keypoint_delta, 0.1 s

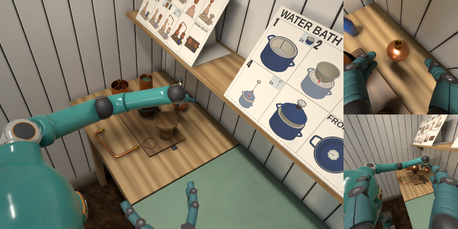R 1 551 294, -36 7 93, 93 10 35, 126, tips 0 -75 146, 12 74 147, -12 74 147. L 81 860 960, 13 73 67, 98 -2 -17, 105, tips 0 62 146, 12 -61 147, -12 -61 147. Base. Camera 966, 3 71 71, 100 -5 0

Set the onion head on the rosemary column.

R500500500t500500500i500500500m500500500 L504514513493503507482500493t500500500i500500500m500500500 B500500500
